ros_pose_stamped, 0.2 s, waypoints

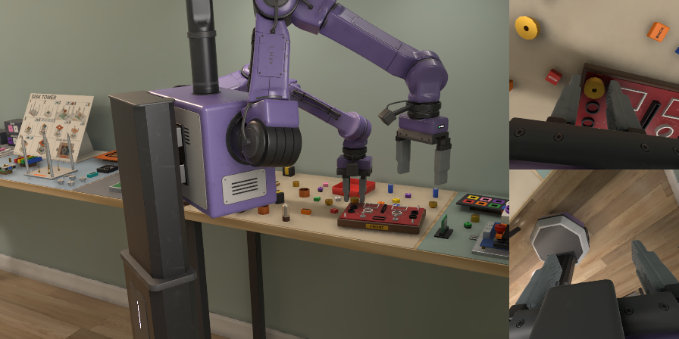R 363 -370 244, 0 0 -100, 0 -100 0, 94. L 515 28 48, 0 0 -100, 63 -77 0, 35. Base. Camera -508 -1185 600, 48 84 -28, 86 -51 -5
right_pose: {position: {x: 0.3626, y: -0.3701, z: 0.2440}, orientation: {x: 1.000, y: 0.000, z: 0.000, w: 0.000}}
right_gripper: {position: 0.0940}
left_pose: {position: {x: 0.5154, y: 0.0282, z: 0.0482}, orientation: {x: -0.942, y: -0.336, z: 0.001, w: 0.002}}
left_gripper: {position: 0.0347}
base: {forward: 0.0000, left: 0.0000, turn_left: 0.000}

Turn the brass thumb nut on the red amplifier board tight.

right_pose: {position: {x: 0.3625, y: -0.3700, z: 0.2440}, orientation: {x: 1.000, y: 0.000, z: 0.000, w: 0.000}}
left_pose: {position: {x: 0.5156, y: 0.0282, z: 0.0491}, orientation: {x: -0.784, y: -0.621, z: 0.002, w: 0.002}}
base: {forward: 0.0001, left: 0.0000, turn_left: 0.000}
